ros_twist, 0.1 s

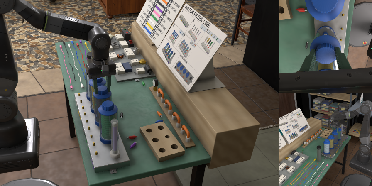R 461 -32 207, 0 0 -100, -99 -15 0, 43. Base. Camera 330 -1165 957, 21 80 -56, 97 -23 2

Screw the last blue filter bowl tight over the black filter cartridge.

twist: {linear: {x: 0.000, y: 0.000, z: 0.000}, angular: {x: 0.00, y: 0.00, z: -2.07}}
gripper: {position: 0.033}
cmd_vel: {linear: {x: 0.000, y: 0.000}, angular: {z: 0.00}}
